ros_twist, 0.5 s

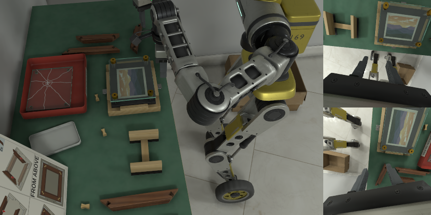R 400 -91 1063, 0 0 -100, 91 41 0, 51. L 370 143 1062, 0 0 -100, -6 -100 0, 50. Base. Camera 424 892 1834, -4 -61 -80, -100 6 0

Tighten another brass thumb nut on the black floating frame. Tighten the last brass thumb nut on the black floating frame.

finished: true
